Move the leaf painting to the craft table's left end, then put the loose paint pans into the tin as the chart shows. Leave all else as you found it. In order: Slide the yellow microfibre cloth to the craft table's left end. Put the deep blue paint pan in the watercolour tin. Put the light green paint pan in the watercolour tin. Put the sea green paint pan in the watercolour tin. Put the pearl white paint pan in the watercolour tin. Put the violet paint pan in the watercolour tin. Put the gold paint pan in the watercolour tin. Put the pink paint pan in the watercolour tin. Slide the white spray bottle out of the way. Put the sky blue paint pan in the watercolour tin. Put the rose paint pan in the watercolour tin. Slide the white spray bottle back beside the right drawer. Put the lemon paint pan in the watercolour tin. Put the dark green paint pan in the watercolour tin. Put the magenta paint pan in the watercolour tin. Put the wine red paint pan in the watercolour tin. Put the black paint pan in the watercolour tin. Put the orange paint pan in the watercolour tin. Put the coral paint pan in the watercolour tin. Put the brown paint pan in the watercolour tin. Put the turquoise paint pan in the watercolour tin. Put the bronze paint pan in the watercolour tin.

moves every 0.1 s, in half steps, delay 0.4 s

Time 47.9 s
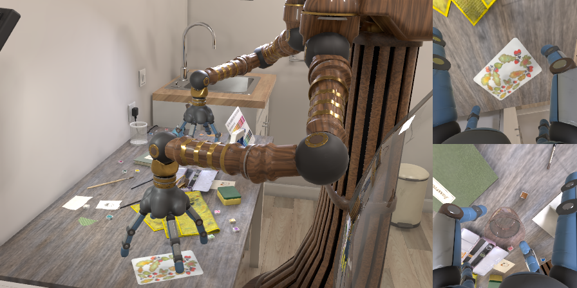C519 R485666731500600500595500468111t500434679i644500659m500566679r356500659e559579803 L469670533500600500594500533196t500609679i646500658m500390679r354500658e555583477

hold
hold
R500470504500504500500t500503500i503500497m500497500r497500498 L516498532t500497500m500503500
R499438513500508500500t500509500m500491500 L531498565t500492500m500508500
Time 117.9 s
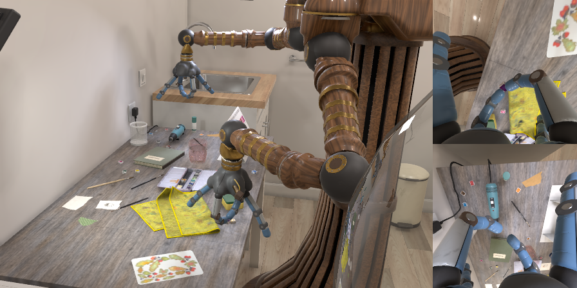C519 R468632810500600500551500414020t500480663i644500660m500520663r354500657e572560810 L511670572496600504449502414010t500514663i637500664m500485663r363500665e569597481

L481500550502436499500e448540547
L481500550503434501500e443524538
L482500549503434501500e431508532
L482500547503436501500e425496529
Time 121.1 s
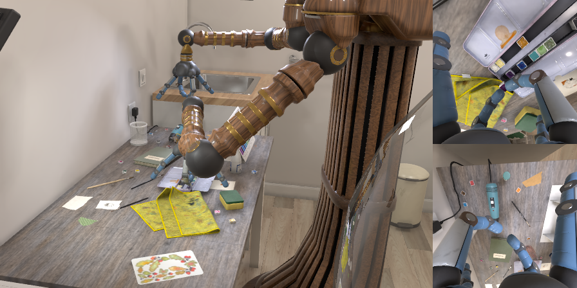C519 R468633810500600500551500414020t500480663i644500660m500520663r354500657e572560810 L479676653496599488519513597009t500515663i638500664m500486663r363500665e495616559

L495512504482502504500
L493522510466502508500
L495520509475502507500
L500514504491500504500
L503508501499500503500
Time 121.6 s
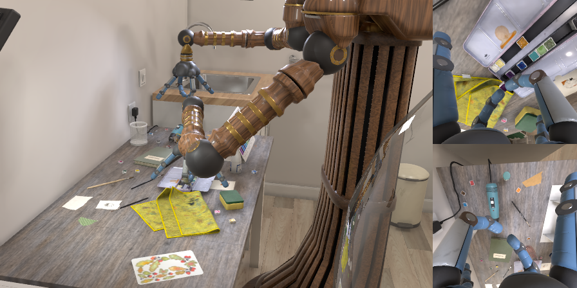C519 R468633810500600500551500414020t500480663i644500660m500520663r354500657e572560810 L479676653496599488519513597009t500515664i637500665m500486663r363500665e495616558

L505504502503500501500
L504504498518500496500e508506468
L502504495531500495500t500498498m500501499
L503502492523500497500
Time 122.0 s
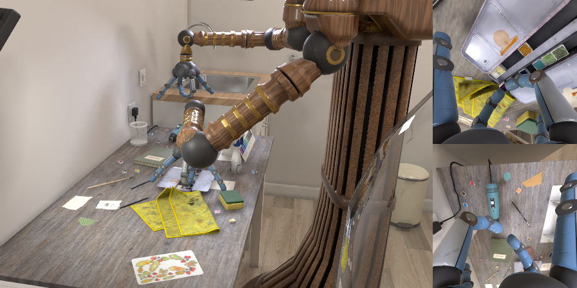C519 R468633810500600500551500414020t500480663i644500660m500520663r354500657e572560810 L477681654492596471519530594009t500515664i637500665m500486663r363500665e491614570

L507500495510500498500
hold
L504500498
L504500498
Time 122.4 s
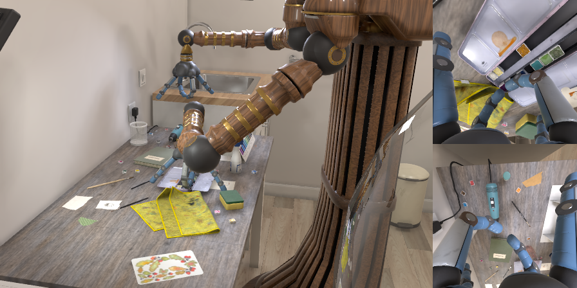C519 R468633810500600500551500414020t500480663i644500660m500520663r354500657e572560810 L478682655493598480519521596009t500515664i637500665m500486663r363500665e493616563

L503500497
L500500496505500498500
L498500496509500496500
L498500496507500495500
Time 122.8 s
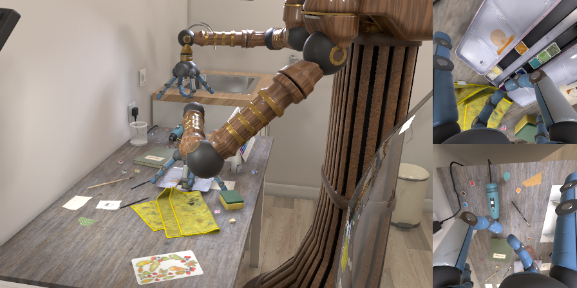C519 R468633810500600500551500414020t500480663i644500660m500520663r354500657e572560810 L479682655495599487520514597010t500514663i637500665m500485663r363500665e495617560

L498500496501500497500
hold
hold
hold
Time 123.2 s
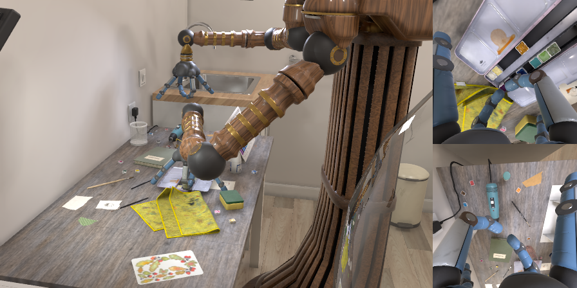C519 R468633810500600500551500414020t500480663i644500660m500520663r354500657e572560810 L479683654496599490520510597010t500514663i637500665m500485663r363500665e496618558

L501498497
hold
hold
Lt500499500m500501499
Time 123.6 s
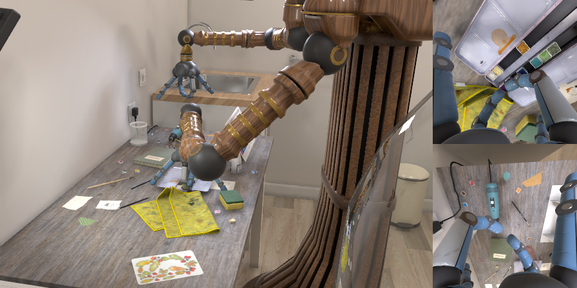C519 R468633810500600500551500414020t500480663i644500660m500520663r354500657e572560810 L478683654498600491520510598010t500514663i637500665m500485663r363500665e497618558

Lt500501500m500501500
Lm500499500
Lt500502500m500498500
Lt500505500i503500498m500494500r497500498
Lt500505500i506500495m500495500r494500495
Li506500494r493500494
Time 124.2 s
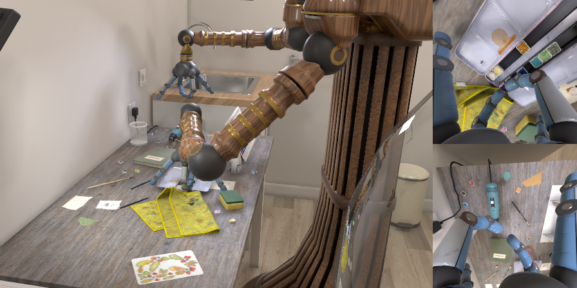C519 R468633810500600500551500414020t500480663i644500660m500520663r354500657e572560810 L478683654498600491520510598010t500514663i637500665m500485663r363500665e497618558

Li505500496
L502492499i503500497r496500497
L502480499
L505464496499508498500i505500496r499500499e485482500
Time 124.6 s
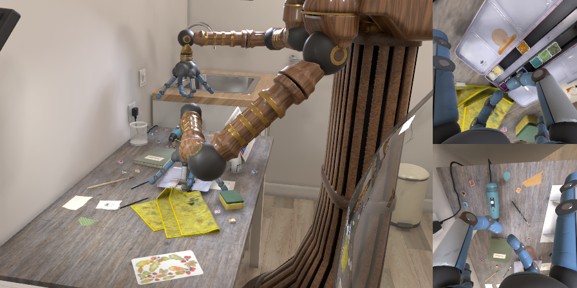C519 R468633810500600500551500414020t500480663i644500660m500520663r354500657e572560810 L478683654498600491520510598020t500520663i641500662m500480663r360500662e497618558

L507444490499524498500i505500496e474468492
L512430482502540499500e471458480
L521426469503554497500i504500496r496500497e471452465
L529438457500562496500e477452453
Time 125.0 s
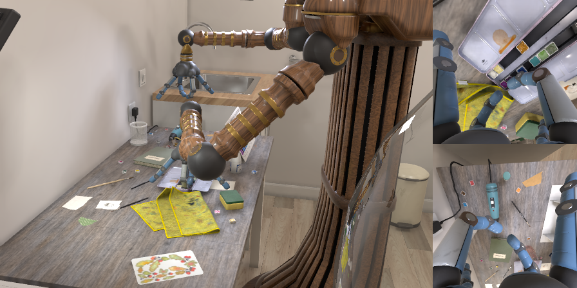C519 R468633810500600500551500414020t500480663i644500660m500520663r354500657e572560810 L478680654498600491521510597021t500520663i639500664m500480663r354500658e496618558

L536458447500564496500r497500497e487456445
L540476441500564496500e495458439
L540486441498564496500e499460439
L539492444498564496500e501458443
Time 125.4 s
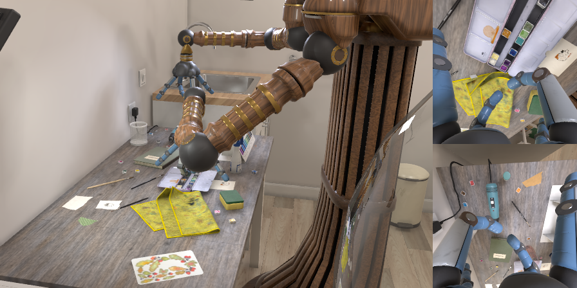C519 R468633810500600500551500414020t500480663i644500660m500520663r354500657e572560810 L481667651496600492547508588021t500520663i644500659m500480663r357500660e491609552

L538498446499564494500e503456442
L537500444498562495500e504454444
L537498444498562496500e503452448
L538498446498564496500e504450450
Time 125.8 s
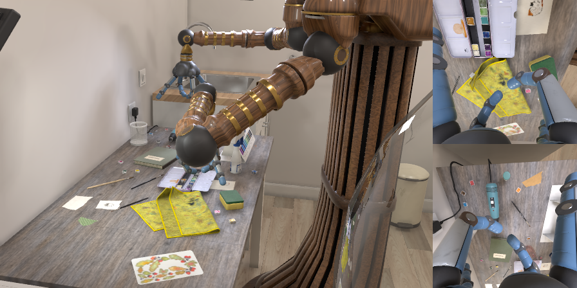C519 R468632810500600500551500414020t500480663i644500660m500520663r354500657e572560810 L490660637494600495587507549021t500520663i646500658m500480663r354500657e489600539

L538500446498564495500e506448454
L537500444496562495500e506446454
L539500444497562497500e507442456
L540502443497564497500e506438458
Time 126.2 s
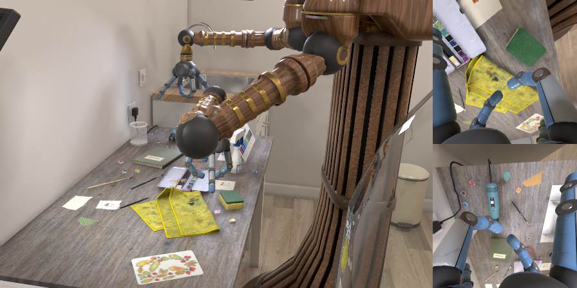C519 R468633810500600500551500414020t500480663i644500660m500520663r354500657e572560810 L496660627494600497599506509021t500520663i646500658m500480663r354500657e490589526

L541506440497564497500e510440458
L542518438497562497500e514444461
L542532436497562497500e515448465
L537544444497554499500e511464475
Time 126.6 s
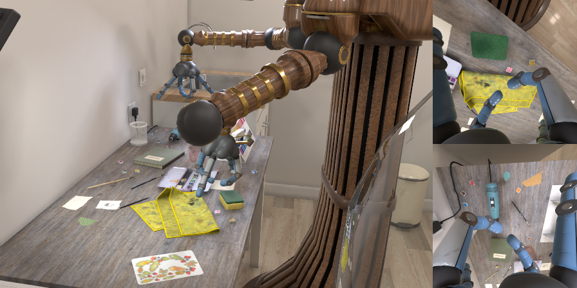C519 R468633810500600500551500414020t500480663i644500660m500520663r354500657e572560810 L504660615495600497592504460021t500520663i646500658m500480663r354500657e492577515

L530550458497542499500
L517540475499526498500
L508518488499510498500
L503502497500502500500
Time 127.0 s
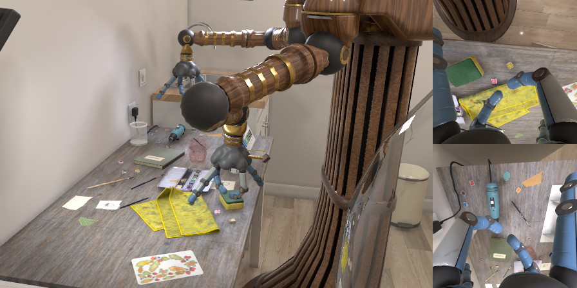C519 R468632810500600500551500414020t500480663i644500660m500520663r354500657e572560810 L514666600494600497557501418021t500520663i646500658m500480663r354500657e495565506

hold
hold
hold
hold
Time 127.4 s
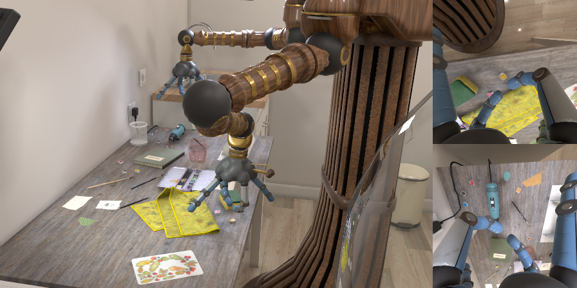C519 R468633810500600500551500414020t500480663i644500660m500520663r354500657e572560810 L517673596494600498543500410021t500520663i646500658m500480663r354500657e496563504

hold
L502518499
L503534501500498500500
L501542502
L501540502
L502534499
L502524499
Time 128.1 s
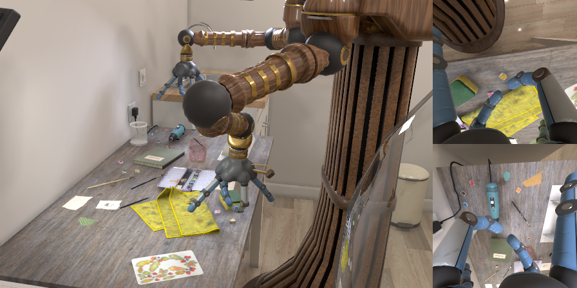C519 R468633810500600500551500414020t500480663i644500660m500520663r354500657e572560810 L517674596494600498543500410021t500520663i646500658m500480663r354500657e496564505

L501512497
hold
hold
L502500499
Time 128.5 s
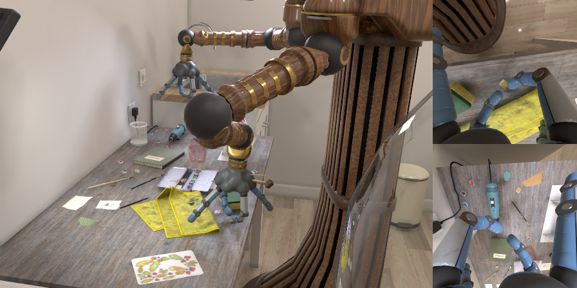C519 R468633810500600500551500414020t500480663i644500660m500520663r354500657e572560810 L517683596495600497543500410021t500520663i646500658m500480663r354500657e497571506

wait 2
Lt500495500m500505500
hold
Lt500495500m500505500
Lt500495500m500505500
Lt500495500m500505500
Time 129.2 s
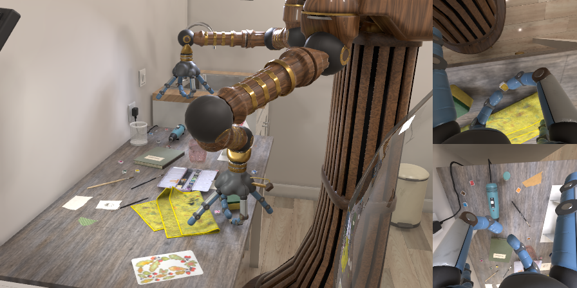C519 R468633810500600500551500414020t500480663i644500660m500520663r354500657e572560810 L517684596494600498543500410021t500520663i646500658m500480663r354500657e497572506

Lt500499500m500501500
Lt500499498i498500502m500503497r503500503
Li495500505r506500505
Li494500505r506500505
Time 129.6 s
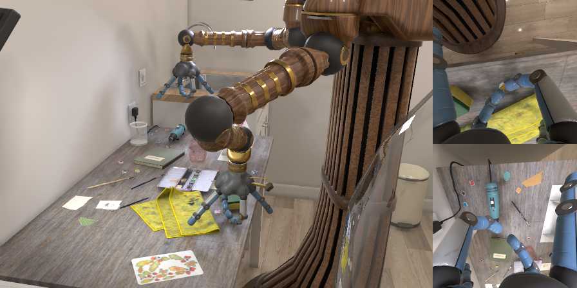C519 R468633810500600500551500414020t500480663i644500660m500520663r354500657e572560810 L517684596494600498543500410010t500514663i646500658m500485663r354500657e497572506

Lm500502498
Lr504500503
Li497500502
hold
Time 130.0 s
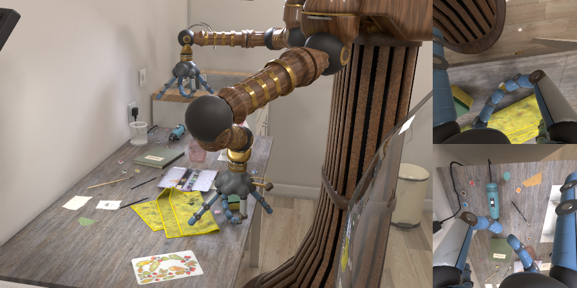C519 R468633810500600500551500414020t500480663i644500660m500520663r354500657e572560810 L517684596494600498543500410009t500514663i644500659m500485663r356500659e497572506

L502494499
L502482499
L499462503
L495440509e483460505
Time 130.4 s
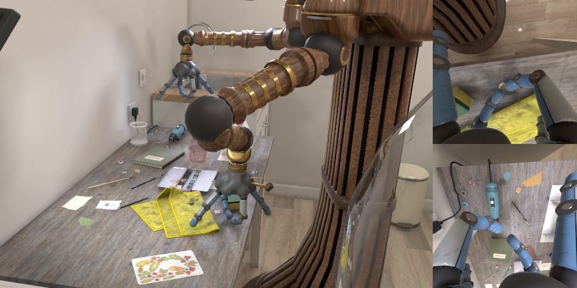C519 R468633810500600500551500414020t500480663i644500660m500520663r354500657e572560810 L517684596494600498543500410010t500514663i638500664m500485663r362500664e497572506

L482428528500502500500e467454523
L462426558500508500500e448458547
L448442584504516498500e439464566
L437468600506526499500e437472580
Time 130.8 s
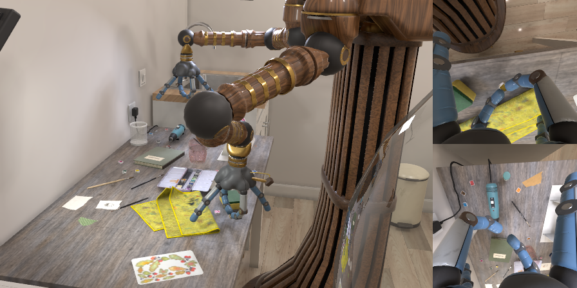C519 R468633810500600500551500414020t500480663i644500660m500520663r354500657e572560810 L517678597494600498544500410010t500514663i637500665m500485663r363500664e497570506

L431488607508536499500
L430494609508542499500
L429496608510542498500
L429498608512542497500e463484580
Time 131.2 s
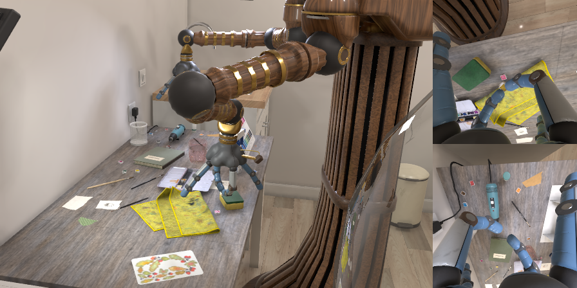C519 R468633810500600500551500414020t500480663i644500660m500520663r354500657e572560810 L508665611495600500535501406009t500514663i637500665m500485663r363500664e487561515

L429502608510540498500e466492583
L429504608508536499500e471502583
L435518601508526499500e478518584
L441534589506514499500e485530579
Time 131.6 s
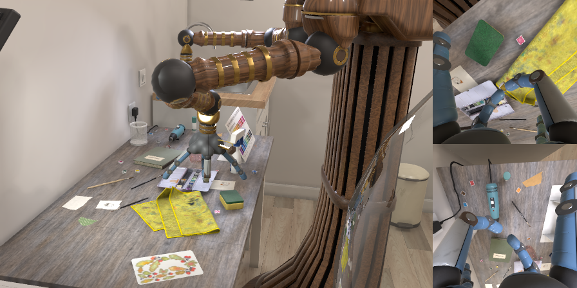C519 R468633810500600500551500414020t500480663i644500660m500520663r354500657e572560810 L492664636498600506505506400009t500514663i637500665m500485663r363500664e475557534

L457548567503506501500e491538565
L474552540e498538545
L486540517
L495518504
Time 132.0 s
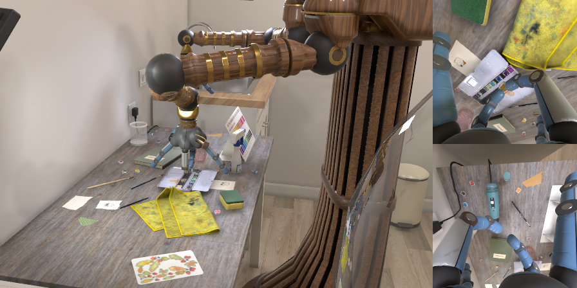C519 R468633810500600500551500414020t500480663i644500660m500520663r354500657e572560810 L478667660503599511482511402009t500514663i637500665m500485663r363500664e469556553

L501504497
hold
hold
hold
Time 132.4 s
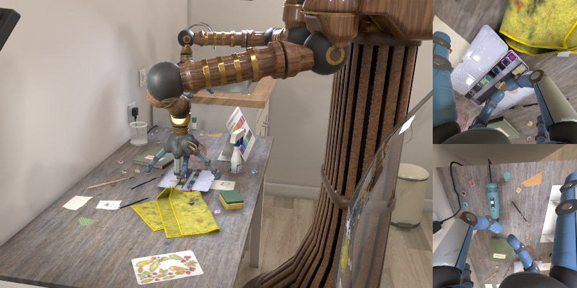C519 R468633810500600500551500414020t500480663i644500660m500520663r354500657e572560810 L472676668503599511480511403009t500514663i637500665m500485663r363500664e468564565

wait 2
L499512498504500500500
L496526500
L497524499
L499514498502500499500
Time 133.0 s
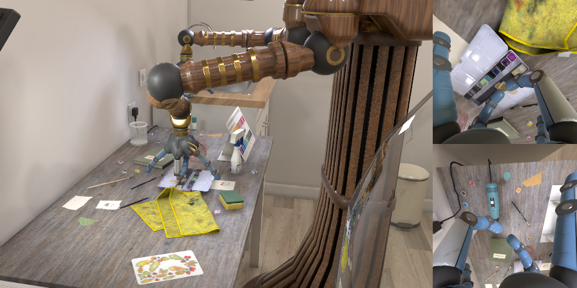C519 R468633810500600500551500414020t500480663i644500660m500520663r354500657e572560810 L472676668502599511480512403009t500514663i637500665m500485663r363500664e468564564

L501508497
L501506497
L497502499
L496500500
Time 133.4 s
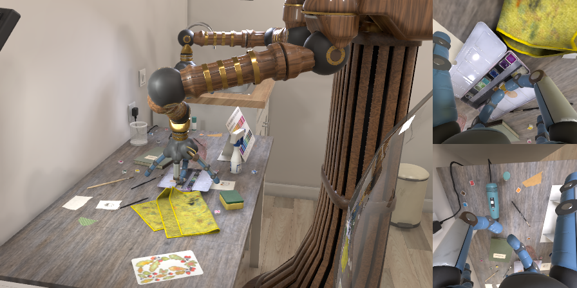C519 R468633810500600500551500414020t500480663i644500660m500520663r354500657e572560810 L472680668503599513480513403009t500514663i637500665m500485663r363500664e469567564

L497498499
hold
L499500498
hold
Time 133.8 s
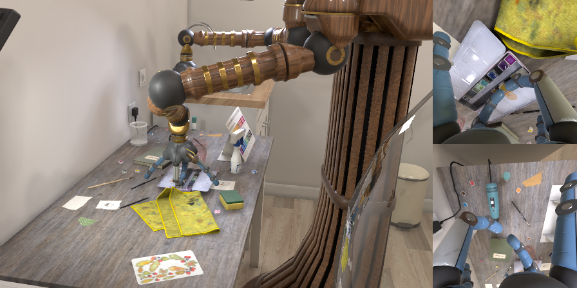C519 R468633810500600500551500414020t500480663i644500660m500520663r354500657e572560810 L471682668503599514480514403010t500514663i637500665m500485663r363500664e469569564

L502500499495500502500
L504500500488500503500
L505500502484500503500e491486550
L505500502484500503500
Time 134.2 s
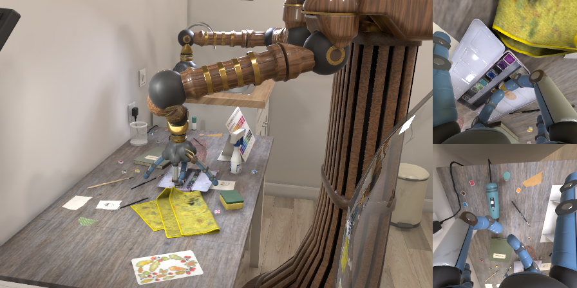C519 R468633810500600500551500414020t500480663i644500660m500520663r354500657e572560810 L470682669503599514480514403010t500514663i637500665m500485663r363500664e469569564

L504500500490500502500
L502498499
hold
L501498497t500498498m500502499r501500501
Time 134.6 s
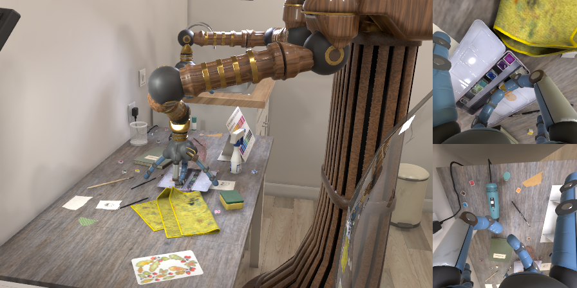C519 R468633810500600500551500414020t500480663i644500660m500520663r354500657e572560810 L471683669501600505480505402010t500514663i637500665m500485663r363500664e468567570

hold
Lt500499499m500501500
Lt500500501m500500499r500500499
Lt500501500m500499499r499500499
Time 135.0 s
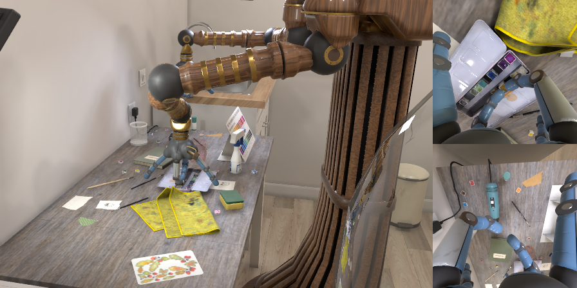C519 R468633810500600500551500414020t500480663i644500660m500520663r354500657e572560810 L471683669501600502480502402010t500514663i637500665m500485663r363500664e468566573

Lt500502500
Lt500504500i502500499m500496500r498500498
Lt500506500i505500496m500495500r495500496
Lt500504500i506500495r494500495
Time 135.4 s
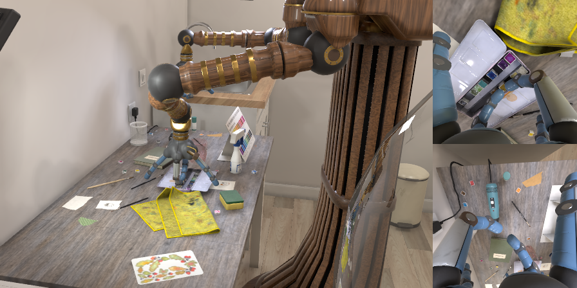C519 R468633810500600500551500414020t500480663i644500660m500520663r354500657e572560810 L471683669501600502480502402010t500514663i637500665m500485663r364500665e468566573

Li506500495r494500496
L502494499m500499501r496500497
L501482497i503500498
L504468494
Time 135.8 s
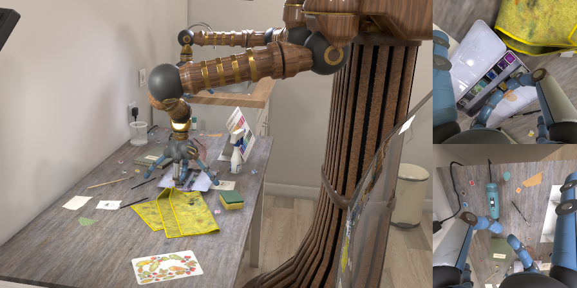C519 R468633810500600500551500414020t500480663i644500660m500520663r354500657e572560810 L471683669501600502480502402019t500519663i640500662m500481662r360500662e468566573

L510452487r497500497e495470489
L521442473499496503500e495460474
L534438448499492503500e499458452
L546448425499490503500e504462430
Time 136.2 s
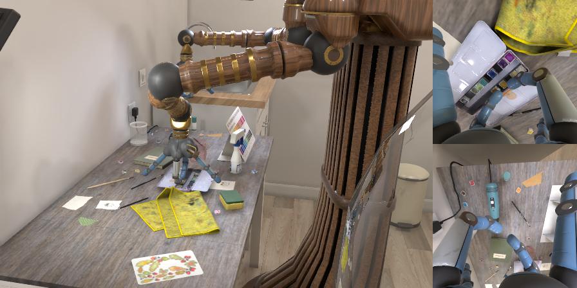C519 R468633810500600500551500414020t500480663i644500660m500520663r354500657e572560810 L471680669500600502480502402021t500520663i646500658m500479663r357500660e467565573

L555466410499488503500e510472423
L561486401498488501500e515484421
L563496400498488501500e521496419
L563500400498486501500e525500423
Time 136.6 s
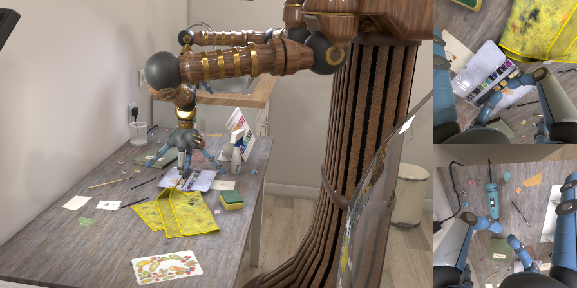C519 R468633810500600500551500414020t500480663i644500660m500520663r354500657e572560810 L476668660498600502484502401021t500520663i646500658m500479663r357500660e467557566

L563502400498486501500e528496424
L560508404499488503500
L556518410499490503500
L550526421498492501500
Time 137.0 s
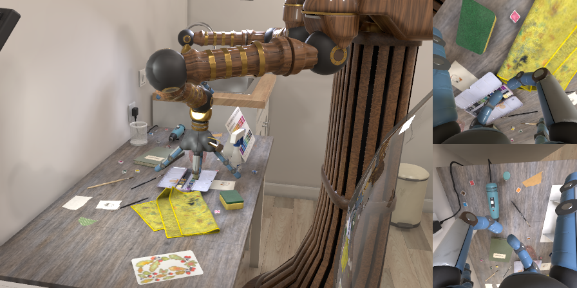C519 R468633810500600500551500414020t500480663i644500660m500520663r354500657e572560810 L488665639496600502493501400021t500520663i646500658m500479663r357500660e470553547

L540532437497494499500
L527528457497496499500
L513514481
L505504496498500501500
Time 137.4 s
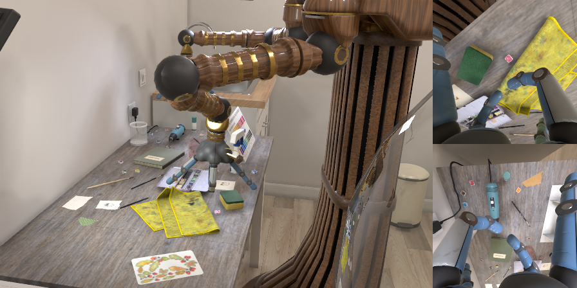C519 R468633810500600500551500414020t500480663i644500660m500520663r354500657e572560810 L501668619494600501502501400021t500520663i646500658m500479663r357500660e478554529

hold
hold
L501498497
hold
